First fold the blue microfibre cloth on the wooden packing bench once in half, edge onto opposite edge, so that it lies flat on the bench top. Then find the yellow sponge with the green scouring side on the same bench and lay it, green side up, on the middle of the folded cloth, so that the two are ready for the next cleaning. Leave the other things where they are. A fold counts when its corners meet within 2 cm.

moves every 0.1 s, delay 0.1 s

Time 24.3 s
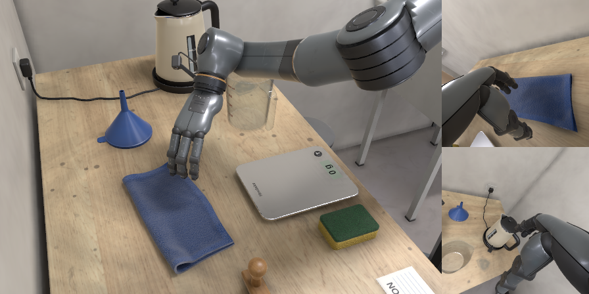C539 R532557500500600500409500542096t517487622i529606623m506607625r482607621e602520564 L487642412495599490530511595080t517501624i528405625m506405625r483405621e554565379

L548501480502487499500e518495473
L549501480502487499500e520493473
L548501480502487499500e520493475
L549501480502487499500e520490476
L549501479502487499500e520487476
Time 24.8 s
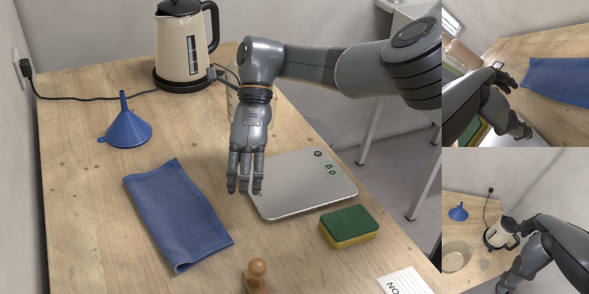C539 R532557500500600500409500542096t517487622i529606623m506607625r482607621e602520564 L512643402497600493507507599080t517501624i528405625m506405625r483405621e564561364

L547501480502487499500e521488478
L547501481502487498500e535504478
L548501480502487498500e552521479
L549502479502487499500e561526482
L549503478501487500500e563522486
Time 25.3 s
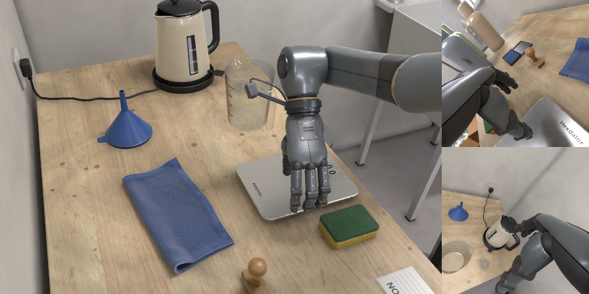C539 R531557500500600500409500542096t517487622i529606623m506607625r482607621e602520564 L535643393499600497487503599080t517501624i528405625m506405625r483405621e581561352

L546505479501487500500e560517492
L535513484501490499500e545513498
L521519491500494499500e526511502
L509514497e511507502
L502506500500499500500
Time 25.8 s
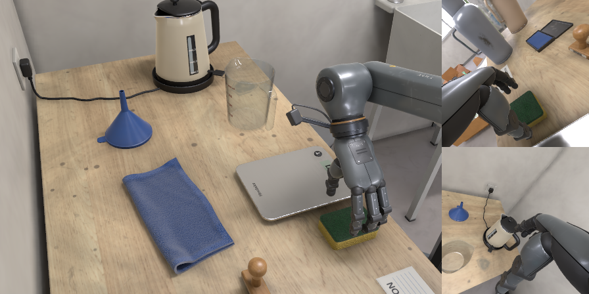C539 R532557500500600500409500542096t517487622i529606623m506607625r482607621e602520564 L558648383500600500466500594080t517501624i528405625m506405625r483405621e607570348

L500501500
hold
L501500500
L503509501
L504519501500499500500e504511506
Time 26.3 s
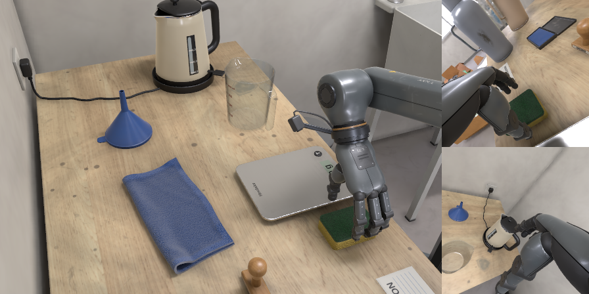C539 R532557500500600500409500542096t517487622i529606623m506607625r482607621e602520564 L559649383500600500465500594080t517501624i528405625m506405625r483405621e608570348

L503522501
L501519501
L501512500
hold
hold
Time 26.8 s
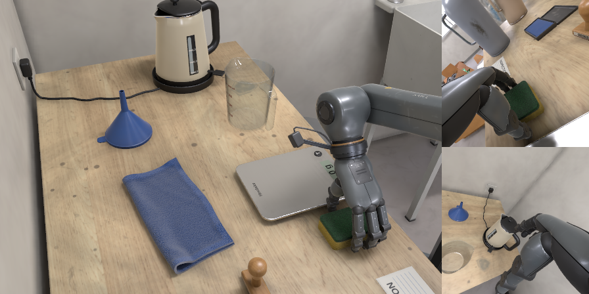C539 R532557500500600500409500542096t517487622i529606623m506607625r482607621e602520564 L560658383500600500464500593080t517501624i528405625m506405625r483405621e609575351

Lt500498500i500502500m500502500r500502500
Lt500493500i499508500m500508500r501507500
Lt500489500i499512500m500512500r501512500
L500500500t500489500i499512500m500512500r501512500
Lt500489500i499510500m500510500r501511500
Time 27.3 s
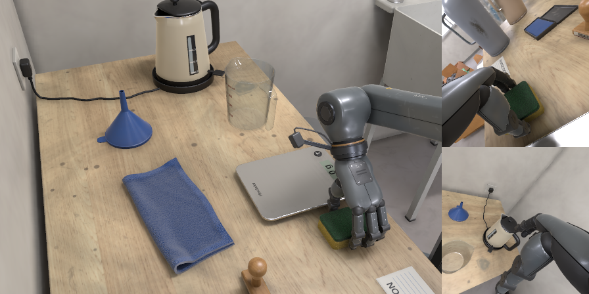C539 R532557500500600500409500542096t517487622i529606623m506607625r482607621e602520564 L560659383500600500464500593062t517493624i527415625m506415625r484414621e609575351

Li500505500m500505500r500505500
Lt500501500i500501500m500501500r500505500
Lt500497500i500503500m500502500r501506500
Lt500496500
hold
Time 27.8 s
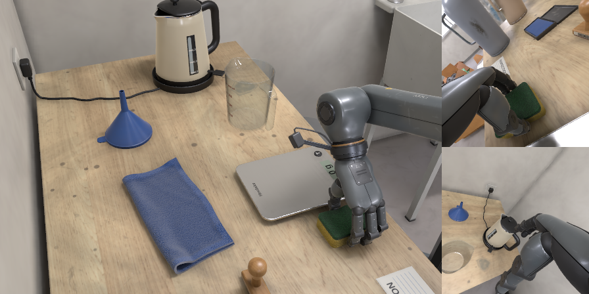C539 R532557500500600500409500542096t517487622i529606623m506607625r482607621e602520564 L560659383500600500464500593055t517492624i527420625m506420625r485423621e609575351

Lt500494500
hold
hold
L499488500500505500500i500503499m500502499r500503499
L496476501500512500500
L489473502500516500500t500494500
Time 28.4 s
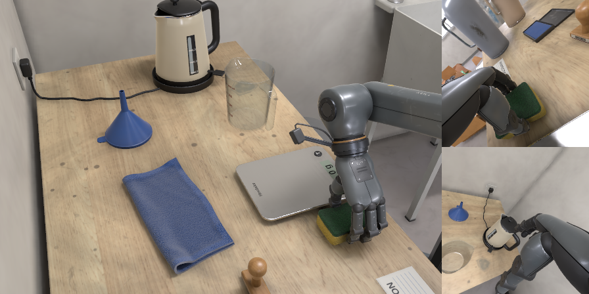C539 R532557500500600500409500542096t517487622i529606623m506607625r482607621e602520564 L560655383500600500469500595053t517491624i526422624m506422625r485424621e609574350

L480478503500517500500i500502500
L469486505500518500500e478488497
L461494507500519500500e473493501
L457498507500519500500e473496504
L457499506500518501500r500503500e476497505
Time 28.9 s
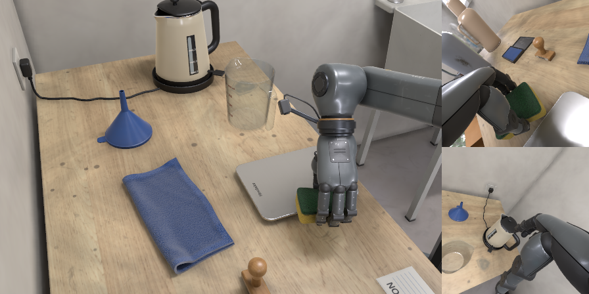C539 R532557500500600500409500542096t517487622i529606623m506607625r482607621e602520564 L547647385500600500499500600052t517491624i526422624m506422624r485425621e600567347

L458499506500518501500e478497505
L458499507500519500500e478497505
L458499507500519500500e480497506
L458500507501518501500e482497506
L457500507501518501500
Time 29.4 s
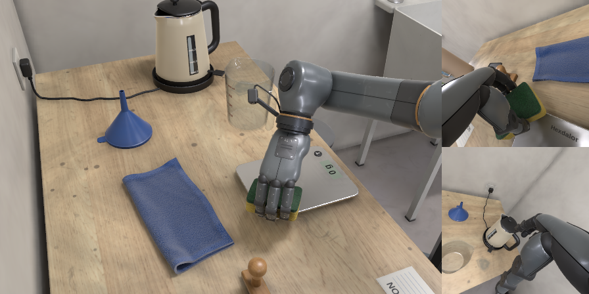C539 R532557500500600500409500542096t517487622i529606623m506607625r482607621e602520564 L522647389500600499536500593052t517491624i526422624m506422624r485425621e588566350

L458499506500518500500
L457498506500519501500
L458499507500519501500
L458500507501518501500
L458500507501518500500
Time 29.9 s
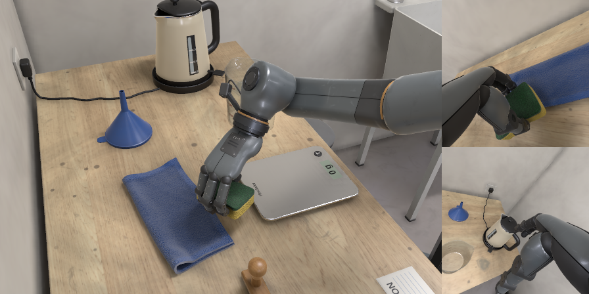C539 R532557500500600500409500542096t517487622i529606623m506607625r482607621e602520564 L499647392500600499565500576052t517491624i526422624m506422624r485425621e579565355

L459500507500518500500e482498511
L461502507500518501500
L467509505501515501500
L476516504501511500500
L487520503500506500500
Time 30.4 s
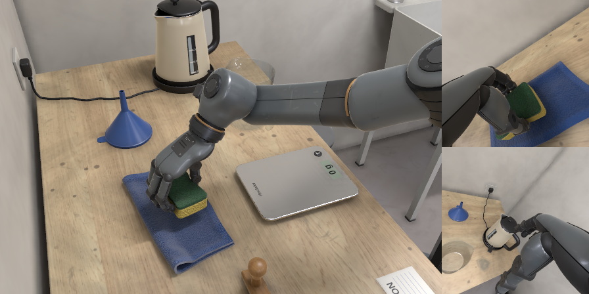C539 R532557500500600500409500542096t517487622i529606623m506607625r482607621e602520564 L478649395500600500585500552052t517491624i526422624m506422624r485425621e570566361

L494521501
L499514500
hold
hold
hold
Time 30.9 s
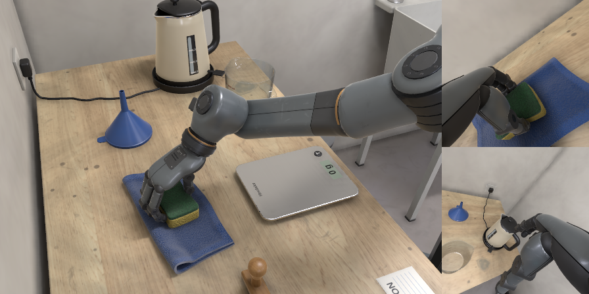C539 R532557500500600500409500542096t517487622i529606623m506607625r482607621e602520564 L476656396500600499587500549052t517491624i526422624m506422624r485425621e569571366

L501500501r500502500
L502498501t500496499i500500501m500499500r500499500
L502486501t500502500i501493501m500492501r499491500
L502472500t500499500i500495500m500495500
L504459500t500505500i501491499m500491500r499488499e501475483
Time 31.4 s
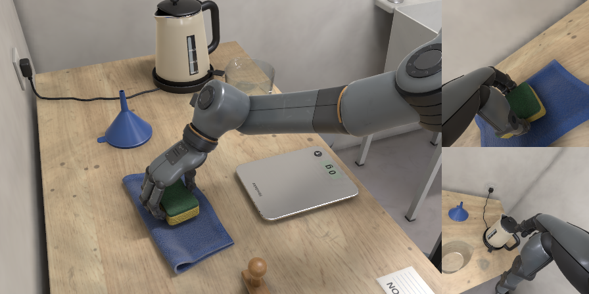C539 R531557500500600500409500542096t517487622i529606623m506607625r482607621e602520564 L476652396500600499587500549059t517492624i527417625m506417625r484419621e569570364

L509451501t500511500i501486499m500488500r499485499e504469479
L518450502500500500500t500518499i501485500m500484500r499485499e508465477
L526455503t500516498i501488500m500483500r499487500
L525462503i501493500r499489500
L521471503i501495499
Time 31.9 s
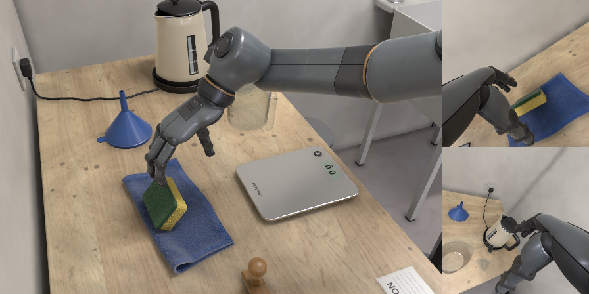C539 R532557500500600500409500542096t517487622i529606623m506607625r482607621e602520564 L485628397499600500587501549096t517511623i529398625m506396625r482398621e572554354

L512484501
hold
hold
hold
hold
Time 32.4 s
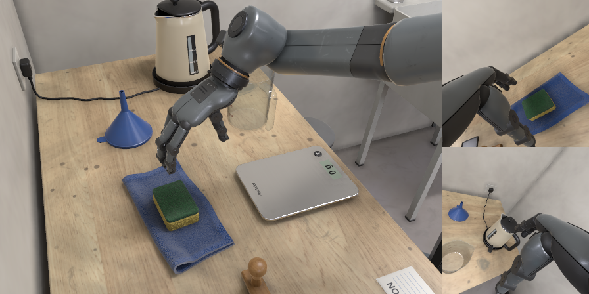C539 R532557500500600500409500542096t517487622i529606623m506607625r482607621e602520564 L489622398500600500587500549096t517513622i529394624m506393625r482393621e574546351

hold
hold
L500500501
hold
hold
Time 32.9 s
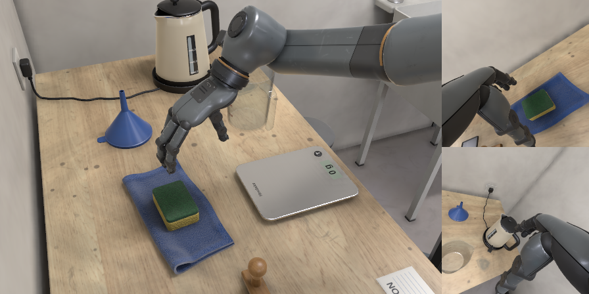C539 R532557500500600500409500542096t517487622i529606623m506607625r482607621e602520564 L489622398500600500587500549096t517513622i529394624m506393625r482393621e574547351

hold
hold
hold
hold
hold
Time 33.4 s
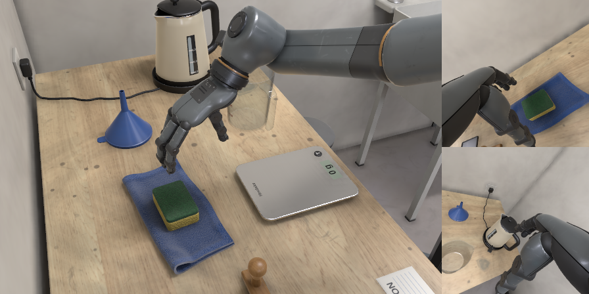C539 R532557500500600500409500542096t517487622i529606623m506607625r482607621e602520564 L489622398500600500587500549096t517513622i529394624m506393625r482393621e574547351

hold
hold
hold
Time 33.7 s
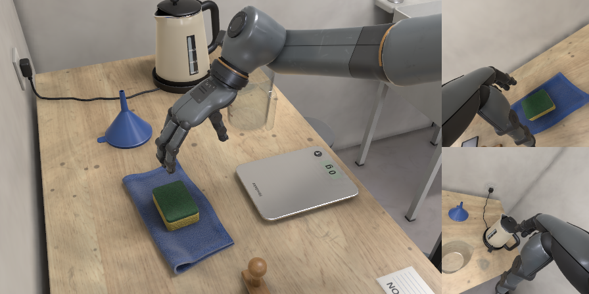C539 R532557500500600500409500542096t517487622i529606623m506607625r482607621e602520564 L489622398500600500587500549096t517513622i529394624m506393625r482393621e574547351

hold
hold
hold
hold
hold
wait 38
done
